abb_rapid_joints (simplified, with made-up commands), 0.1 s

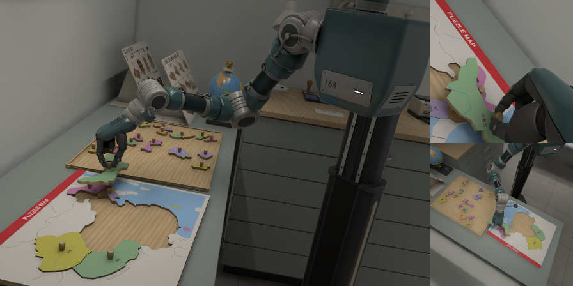R joints -11 36 16 106 24 -68 24, 444 -433 81, -1 0 -100, 90 -43 -1, 1, tips 14 35 124, 16 59 125, 7 44 65, -10 42 57, -22 41 53. Torso joints 777. Base. Camera 959 545 564, -64 -70 -33, -76 63 14
MoveAbsJ [-10.7,36.0,16.1,106.4,23.7,-68.1,23.6], v10, fine, tool0;
g_MoveTo 1.2;
Set_thumb [14.5,35.3,124.0];
Set_index [15.8,58.6,124.8];
Set_middle [6.7,44.4,64.7];
Set_ring [-9.8,41.9,57.4];
Set_little [-21.6,40.9,52.7];
Set_torso [777.5];
Set_base [0.0,0.0,0.0];

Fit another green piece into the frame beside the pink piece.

MoveAbsJ [-4.6,38.1,7.9,103.8,30.1,-65.2,15.0], v400, fine, tool0;
g_MoveTo 0.0;
Set_thumb [15.6,42.1,122.6];
Set_index [16.7,52.1,122.8];
Set_middle [6.6,44.3,64.6];
Set_ring [-9.8,42.1,57.1];
Set_little [-21.0,40.9,53.0];
Set_base [0.1,0.2,0.0];
